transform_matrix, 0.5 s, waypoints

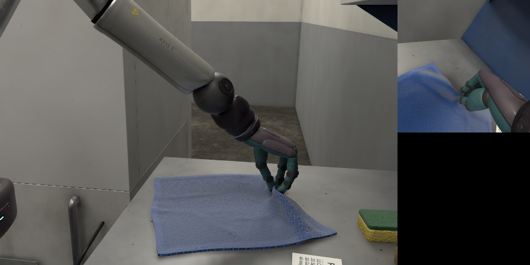R 595 354 46, 10 3 -99, 95 28 11, 0, tips 15 38 125, 21 53 126, 3 51 125, -13 47 121, -28 49 110. Camera 565 -417 375, -16 95 -28, 99 17 0
matrix: -0.280 0.955 0.101 0.595 0.960 0.278 0.034 0.354 0.004 0.107 -0.994 0.046; gripper: 0.000; thumb: 0.015 0.038 0.125; index: 0.021 0.053 0.126; middle: 0.003 0.051 0.125; ring: -0.013 0.047 0.121; little: -0.028 0.049 0.110

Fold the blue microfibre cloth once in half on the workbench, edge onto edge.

matrix: -0.283 0.881 0.379 0.532 0.959 0.258 0.115 0.336 0.003 0.396 -0.918 0.074; thumb: 0.021 0.081 0.101; index: 0.018 0.025 0.112; middle: 0.005 0.038 0.119; ring: -0.012 0.046 0.121; little: -0.028 0.050 0.110
